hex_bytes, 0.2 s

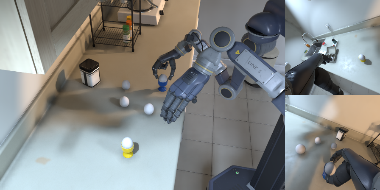R 102 874 1112, -12 93 -34, -99 -8 13, 47, tips 15 16 125, 23 77 126, 6 78 125, -10 40 66, -21 39 60. L 114 622 640, 0 100 0, 84 0 55, 96, tips 15 12 123, 21 -106 124, 4 -106 125, -13 -107 122, -28 -104 102. Camera 952, 0 67 75, 100 0 0

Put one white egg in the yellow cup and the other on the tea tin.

7FE8028048008008009A580083D8008017C18008007C97FE800800800800800800800800800800800800000800800800800800800800800800800800800800800800
